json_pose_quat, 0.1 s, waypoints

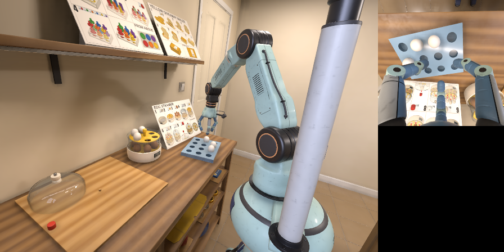R 380 -312 167, 3 -1 -100, 52 85 1, 56, tips 0 -36 146, 32 18 147, -31 18 146. Base. Camera 21 619 540, 43 -83 -34, -87 -49 8
{"arm": {"position": [0.380, -0.312, 0.167], "rotation": [0.019, 0.271, 0.962, -0.002], "gripper": 0.056, "thumb": [0.000, -0.036, 0.146], "index": [0.032, 0.018, 0.147], "middle": [-0.031, 0.018, 0.146]}, "base": [0.000, 0.000, 0.000]}

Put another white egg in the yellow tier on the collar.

{"arm": {"position": [0.348, -0.332, 0.112], "rotation": [0.038, 0.269, 0.962, -0.007], "gripper": 0.057, "index": [0.031, 0.019, 0.147]}, "base": [0.000, 0.001, -0.001]}
